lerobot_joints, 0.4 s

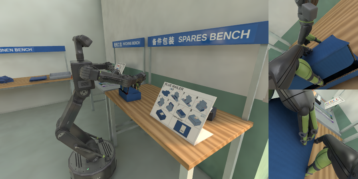R joints 72 15 -72 54 102 -66 -57, 576 -10 72, -2 7 -100, 8 99 7, 96, tips 14 -12 123, 22 98 126, 7 106 126, -10 40 66, -21 39 59. L joints 84 18 -97 113 38 -89 98, 463 -10 110, 11 0 -99, -99 1 -11, 96, tips 14 9 124, 21 -107 124, 4 -108 124, -12 -104 121, -27 -99 105. Torso joints 452. Base. Camera -72 -1293 543, 41 86 -31, 90 -44 -3
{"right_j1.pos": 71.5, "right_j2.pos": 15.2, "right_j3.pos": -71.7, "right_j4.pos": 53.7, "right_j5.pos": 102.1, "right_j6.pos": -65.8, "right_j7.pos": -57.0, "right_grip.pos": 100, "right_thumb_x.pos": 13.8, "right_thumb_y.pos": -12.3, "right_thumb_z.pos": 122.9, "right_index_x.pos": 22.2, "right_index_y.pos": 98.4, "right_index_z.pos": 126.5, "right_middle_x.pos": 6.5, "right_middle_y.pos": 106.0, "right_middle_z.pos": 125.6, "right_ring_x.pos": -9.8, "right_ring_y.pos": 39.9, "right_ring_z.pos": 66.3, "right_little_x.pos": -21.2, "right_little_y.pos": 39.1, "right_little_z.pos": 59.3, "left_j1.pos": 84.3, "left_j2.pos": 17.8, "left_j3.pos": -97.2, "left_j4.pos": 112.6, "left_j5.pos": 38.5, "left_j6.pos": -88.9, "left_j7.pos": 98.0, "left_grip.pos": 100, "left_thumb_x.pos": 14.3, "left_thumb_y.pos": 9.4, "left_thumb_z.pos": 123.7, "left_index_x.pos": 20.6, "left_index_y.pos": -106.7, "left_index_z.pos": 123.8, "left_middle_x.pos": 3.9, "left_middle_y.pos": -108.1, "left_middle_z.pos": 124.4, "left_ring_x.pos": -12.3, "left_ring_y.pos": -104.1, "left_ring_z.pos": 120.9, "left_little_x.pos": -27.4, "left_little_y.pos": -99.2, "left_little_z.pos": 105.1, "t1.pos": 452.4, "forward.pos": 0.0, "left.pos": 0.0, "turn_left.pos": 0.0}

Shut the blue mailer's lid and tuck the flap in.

{"right_j1.pos": 73.2, "right_j2.pos": 16.0, "right_j3.pos": -70.1, "right_j4.pos": 50.2, "right_j5.pos": 103.4, "right_j6.pos": -69.7, "right_j7.pos": -60.4, "right_grip.pos": 100, "right_thumb_x.pos": 17.5, "right_thumb_y.pos": -12.1, "right_thumb_z.pos": 122.9, "right_index_x.pos": 26.7, "right_index_y.pos": 103.2, "right_index_z.pos": 124.5, "right_middle_x.pos": 6.5, "right_middle_y.pos": 106.2, "right_middle_z.pos": 125.6, "right_ring_x.pos": -9.9, "right_ring_y.pos": 39.9, "right_ring_z.pos": 65.5, "right_little_x.pos": -21.0, "right_little_y.pos": 39.0, "right_little_z.pos": 59.4, "left_j1.pos": 83.5, "left_j2.pos": 17.8, "left_j3.pos": -97.3, "left_j4.pos": 111.1, "left_j5.pos": 40.3, "left_j6.pos": -88.1, "left_j7.pos": 97.1, "left_grip.pos": 91, "left_thumb_x.pos": 15.0, "left_thumb_y.pos": 2.6, "left_thumb_z.pos": 125.5, "left_index_x.pos": 20.8, "left_index_y.pos": -99.7, "left_index_z.pos": 126.1, "left_middle_x.pos": 4.1, "left_middle_y.pos": -104.2, "left_middle_z.pos": 125.9, "left_ring_x.pos": -12.3, "left_ring_y.pos": -101.0, "left_ring_z.pos": 121.9, "left_little_x.pos": -27.6, "left_little_y.pos": -100.0, "left_little_z.pos": 105.0, "t1.pos": 452.1, "forward.pos": 0.0, "left.pos": -0.1, "turn_left.pos": 0.0}
